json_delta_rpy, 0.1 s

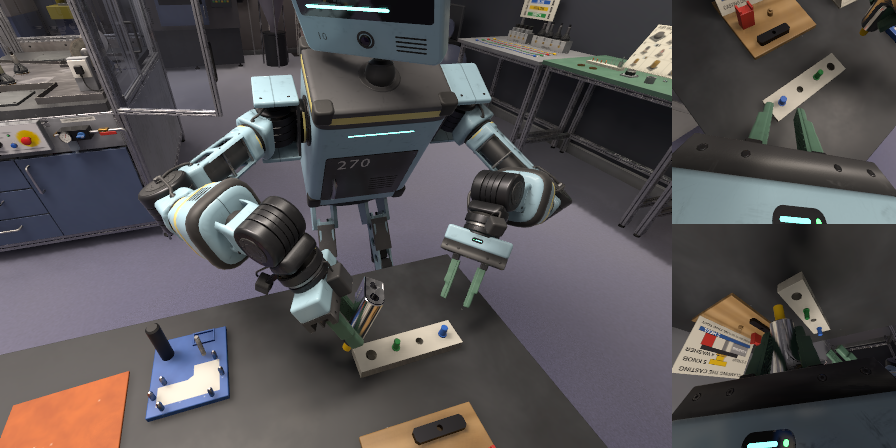R 613 -184 123, 26 50 -82, -95 30 -12, 31. L 565 25 91, 48 -47 -74, -70 -71 0, 30. Base. Camera 895 -279 564, -77 17 -62, 22 98 0

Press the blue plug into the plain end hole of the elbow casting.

{"right": {"grip": 0.00}, "left": {"position": {"x": 6.0, "y": -5.9, "z": -12.1}}}
